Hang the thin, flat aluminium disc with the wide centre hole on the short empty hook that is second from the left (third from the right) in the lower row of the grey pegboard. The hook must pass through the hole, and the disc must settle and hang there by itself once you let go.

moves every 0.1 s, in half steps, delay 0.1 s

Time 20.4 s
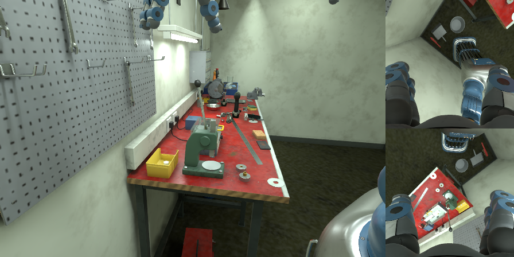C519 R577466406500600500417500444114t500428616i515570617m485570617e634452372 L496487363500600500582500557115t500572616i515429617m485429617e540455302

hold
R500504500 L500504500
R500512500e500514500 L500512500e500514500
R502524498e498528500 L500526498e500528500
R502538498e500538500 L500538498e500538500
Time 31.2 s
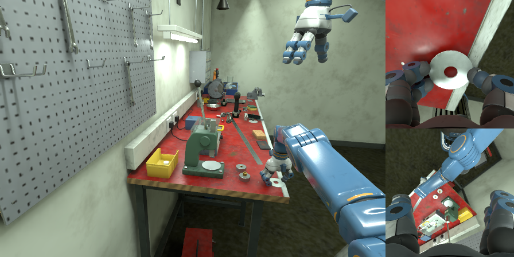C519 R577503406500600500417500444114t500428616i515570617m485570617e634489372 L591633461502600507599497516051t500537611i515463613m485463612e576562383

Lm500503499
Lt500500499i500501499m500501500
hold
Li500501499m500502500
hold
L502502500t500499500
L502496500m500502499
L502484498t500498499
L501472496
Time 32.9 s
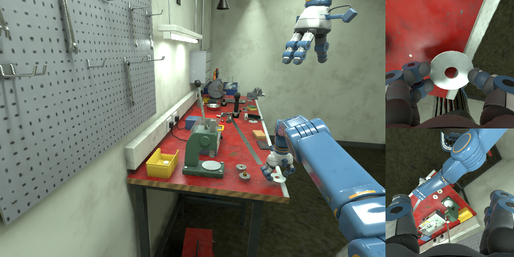C519 R577502406500600500417500444114t500428616i515570617m485570617e633489372 L591625460502600507599497516051t500538610i515464611m485464611e575554383

R502464500e500464500 L502464500e500464500
R502454498e498460500 L500454498e500456500
R500448498e493458495 L500448498e500452498
R500452500e495458495 L500450500e500454500
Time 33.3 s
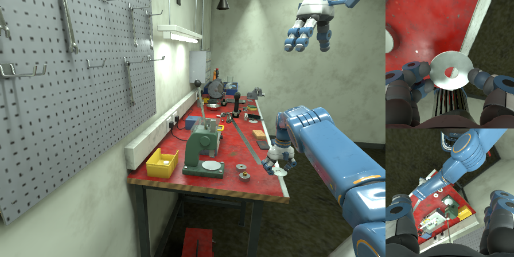C519 R577493406500600500417500444114t500428616i515570617m485570617e632480372 L591616460502600507599497516051t500538610i515464611m485464611e575545382

R500454498e499456496 L500454500e500456500
R502456500e502458498 L502456500e500458500
R502456500e502458502 L502456500e500458500
R500456500e502458502 L500456500e500456500
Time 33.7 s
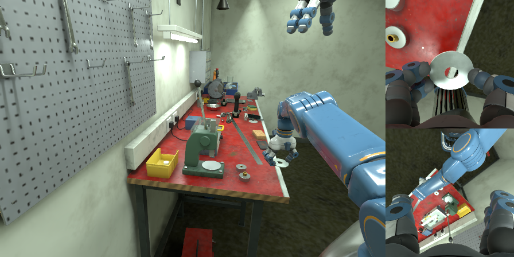C519 R577483406500600500417500444114t500428616i515570617m485570617e632470372 L591606460502600507599497516051t500538610i515464611m485464611e575535382

R500456500e500458500 L500456498e500456500
R500458498e503458503 L500458498e500458500
R502468498e510458506 L500468500e500464500
R502480500e509470502 L500482500e500478502
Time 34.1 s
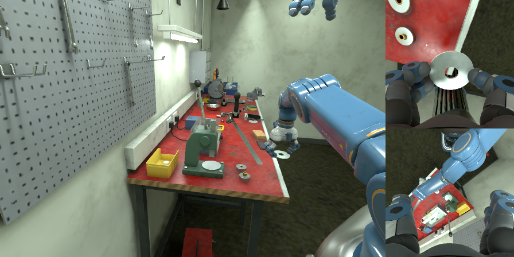C519 R577473406500600500417500444114t500428616i515570617m485570617e633461372 L591597460502600507599497516051t500538610i515464611m485464611e575526383

hold
hold
hold
hold
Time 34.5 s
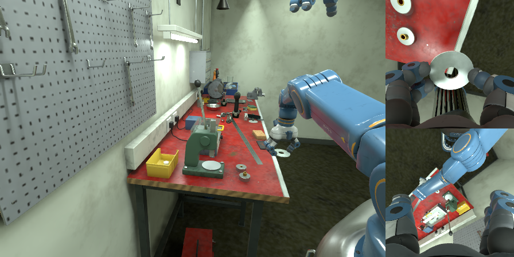C519 R577473406500600500417500444114t500428616i515570617m485570617e634459372 L591597460502600507599497516051t500538610i515464611m485464611e575525383

hold
L493494497500500502500
L482488494501498504500
L467478489501498506500
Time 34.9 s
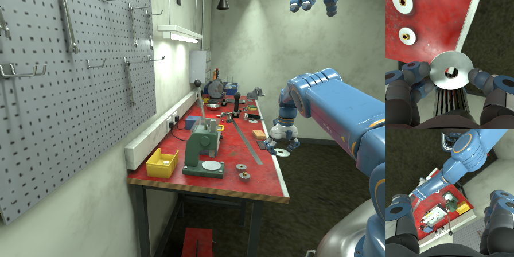C519 R577473406500600500417500444114t500428616i515570617m485570617e634459372 L588595459500600508599499517051t500538610i515464611m485464611e574522382

R500500498 L454468486504498509500i499501499m501502499
L438458481505496513500
L425450475503494516500
L418446473504496518500
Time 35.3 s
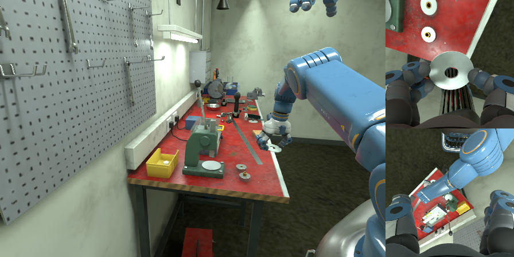C519 R577473406500600500417500444114t500428616i515570617m485570617e634459372 L576587456491599510598507520051t500538610i515464611m485464611e567509378

L416446473504496520500
L416446473504494518500
L416446473504494518500
L416448473504496518500
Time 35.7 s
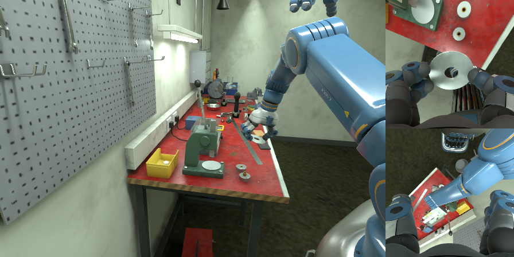C519 R577473406500600500417500444114t500428616i515570617m485570617e634459372 L557575450477596513595520524051t500538610i515464611m485464610e562495371

L416446473504496520500e477458468
L416446473504494520500
L416446473504494518500
L419446475504496518500
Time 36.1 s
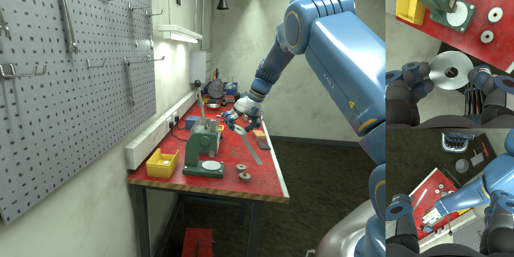C519 R577473406500600500417500444114t500428616i515570617m485570617e634459372 L538564444463592515591532528051t500538610i515464611m485464610e557486363

L418446473504496520500
L418448473504494520500
L417448475504494518500
L417446475504496518500
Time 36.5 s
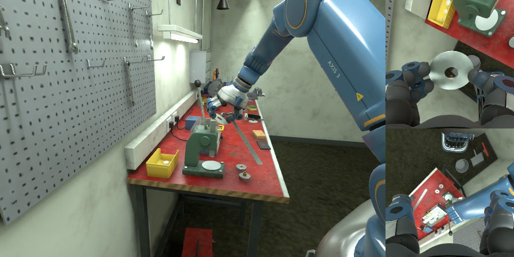C519 R577473406500600500417500444114t500428616i515570617m485570617e634459372 L520552438450585516584543533051t500538610i515464611m485464610e554480356

L416446473504496518500
L416446473504494518500
L416446473506494519500
L416446473506496519500
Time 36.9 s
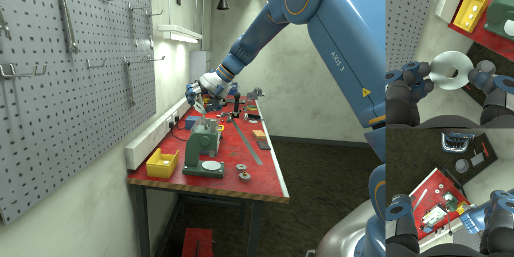C519 R577473406500600500417500444114t500428616i515570617m485570617e634459372 L501540432438577517576553538051t500538610i515464611m485464610e551476350

L416448473504496518500
L416448473504494518500e479494480
L417448475504494520500
L417446475504496520500
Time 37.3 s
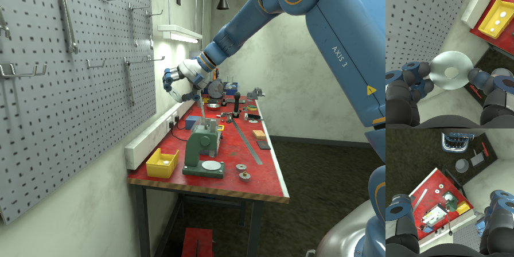C519 R577473406500600500417500444114t500428616i515570617m485570617e634459372 L482529426428567517567561542051t500538610i515464611m485464610e547474346

L418446473506496517500
L418448473506494517500
L421450474504496518500
L434458480503496516500
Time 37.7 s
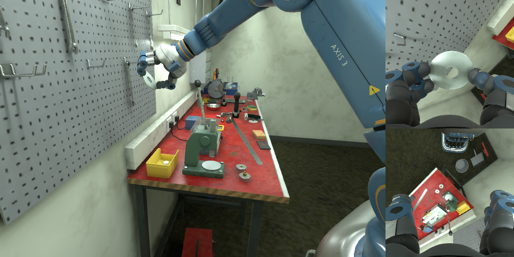C519 R577473406500600500417500444114t500428616i515570617m485570617e634459372 L464517420419556517557568546051t500538610i515464611m485464610e543474344

L447466483503496512500
L467476489502498510500
L480486492
L491492496
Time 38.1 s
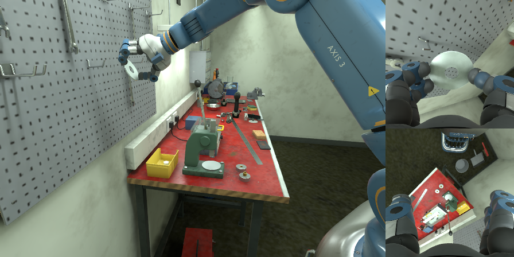C519 R577473406500600500417500444114t500428616i515570617m485570617e634459372 L455512417415550516551571548051t500538610i515464611m485464610e541475343

hold
hold
hold
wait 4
L494496499
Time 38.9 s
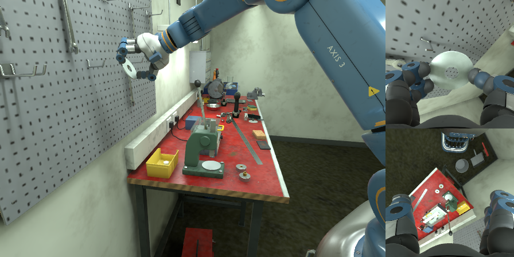C519 R577473406500600500417500444114t500428616i515570617m485570617e634459372 L455511417415550516551571548051t500538610i515464611m485464610e541475343

L485490499
L471484500502500502500
L461478498
L457476499
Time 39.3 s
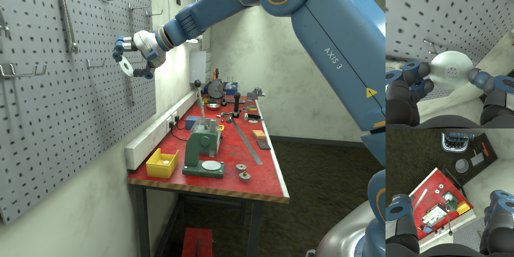C519 R577473406500600500417500444114t500428616i515570617m485570617e634459372 L450509417415550516551571549051t500538610i515464611m485464610e538477344

L457478501
L464484502
L470492503
L476498501
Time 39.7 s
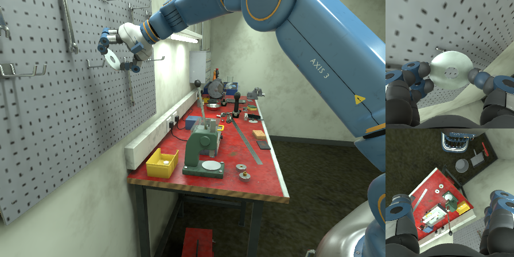C519 R577473406500600500417500444114t500428616i515570617m485570617e634459372 L441505418415550516551571549051t500538610i515464611m485464610e533483347

L482502502
L484504501
L486508503
L490512502
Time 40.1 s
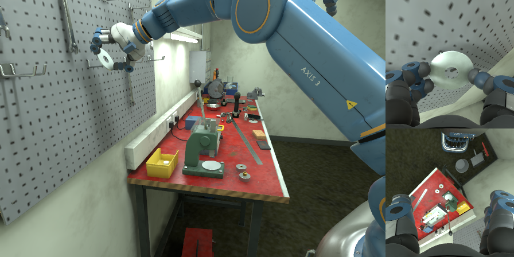C519 R577473406500600500417500444114t500428616i515570617m485570617e634459372 L437506418415550516551571549051t500538610i515464611m485464610e530486349

L494514499
L494514499
L494514499
L492512502
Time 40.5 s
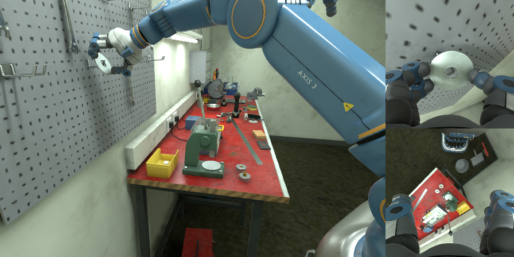C519 R577473406500600500417500444114t500428616i515570617m485570617e634459372 L435509419415550516551571549051t500538610i515464611m485464610e529487349

L490508502500500502500
L490504502502500510500
L492502500503500516500
L494502499505500521500
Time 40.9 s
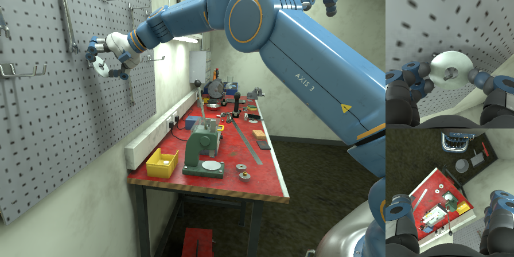C519 R577473406500600500417500444114t500428616i515570617m485570617e634459372 L433511419412545517547573550051t500538610i515464611m485464610e530488350

L494504499506500527500
L494506501504500528500
L494504501504500528500
L494504501505500523500e519510522
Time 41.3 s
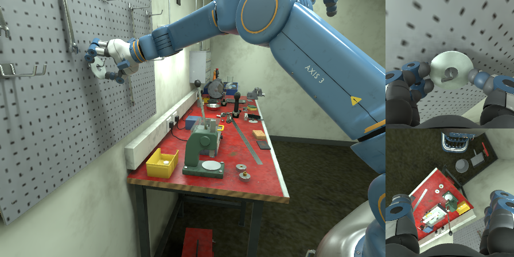C519 R577473406500600500417500444114t500428616i515570617m485570617e634459372 L431512419405524518530580553051t500538610i515464611m485464610e536487355

L496504501504500520500
L498504498503500514500
L500504500
hold
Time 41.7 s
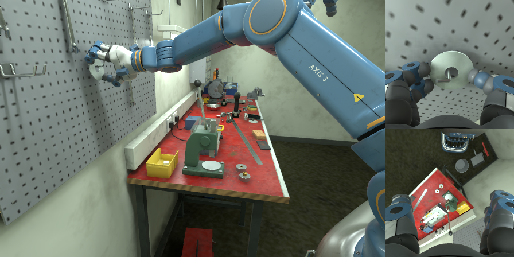C519 R577473406500600500417500444114t500428616i515570617m485570617e633460372 L430514420403514519522581554051t500538610i515464611m485464610e538489358

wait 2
Lt500498499i500501500m501501500
Lt500501500i500501500m500501500
Lt500501501i500499501m500499501
Lt500502502i500498502m500498502
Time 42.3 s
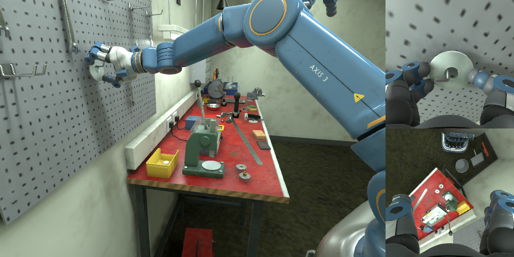C519 R577473406500600500417500444114t500428616i515570617m485570617e633460372 L430514420403514519522581554052t500538610i516464611m485464611e538489358

Lt500503502i500497502m500497502
Li500497502m500496502
hold
Lm500498501
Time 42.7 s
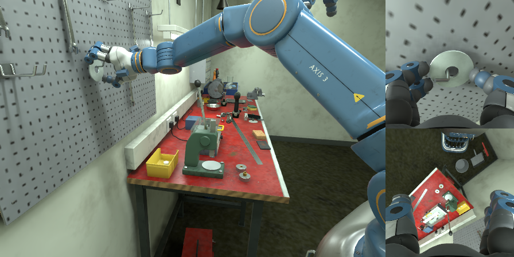C519 R577473406500600500417500444114t500428616i515570617m485570617e633460372 L430514420403514519522581554057t500541612i516461613m485461613e538489358

L502500500t500504502i500496502m500496502
L504500499
L506498499t500506503i500494503m500495503
L507498496
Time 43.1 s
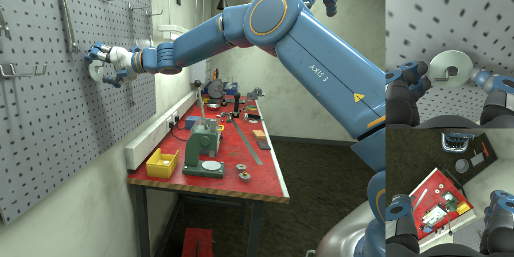C519 R577473406500600500417500444114t500428616i515570617m485570617e633460372 L431514420403514519522581554064t500544613i516458615m485457615e539489358

L515498495t500505502i500495502m500495502
L525496494
L541494493t500503501i500496501m500497501
L557494488
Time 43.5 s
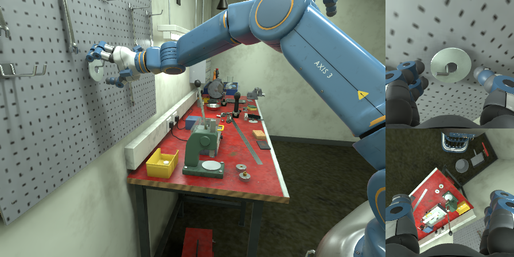C519 R577473406500600500417500444114t500428616i515570617m485570617e633460372 L435513419403514519522581554074t500549616i516453617m485452617e543485357

L566494485t500503500i500497500m500497500
L573494486t500502500
L570492485t500502500i500498500m500497500
L563494486m500498500
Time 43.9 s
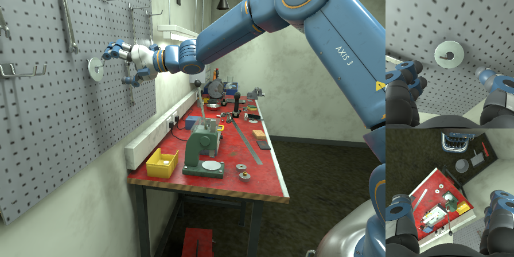C519 R577473406500600500417500444114t500428616i515570617m485570617e633460372 L450512416403514519522581554079t500552616i516450618m485450617e554476352

L547496490t500501500
L531496493
L518498496
hold
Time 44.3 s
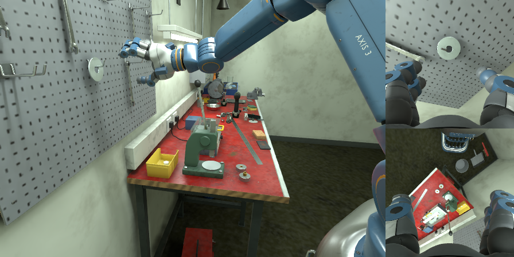C519 R577473406500600500417500444114t500428616i515570617m485570617e633460372 L460511414403514519522581554081t500553616i516449618m485449617e558473349

hold
hold
hold
hold
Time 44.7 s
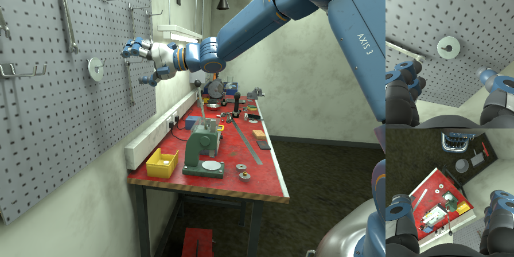C519 R577473406500600500417500444114t500428616i515570617m485570617e633460372 L460511414403514519522581554081t500553616i516449618m485449617e558473349

hold
hold
hold
hold
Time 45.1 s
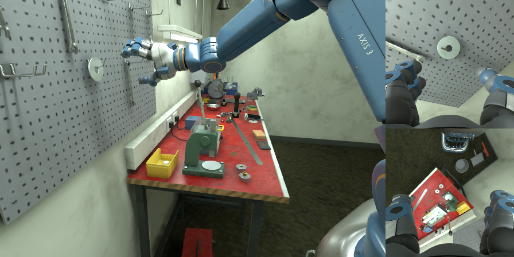C519 R577473406500600500417500444114t500428616i515570617m485570617e633460372 L460511414403514519522581554081t500553616i516449618m485449617e558473349

done
